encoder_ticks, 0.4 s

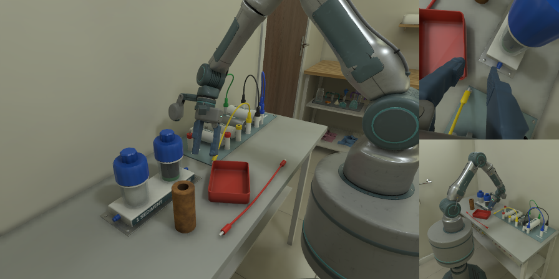R joints -23 36 109 38 48 49, 446 297 78, -27 39 -88, 83 56 0, 48. Torso joints 149. Base. Camera -206 664 508, 75 -48 -46, -54 -84 0
1791,2457,3285,2484,2599,2611,48,149,0,0,2048

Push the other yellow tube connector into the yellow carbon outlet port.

1814,2447,3326,2443,2528,2657,27,149,0,0,2048
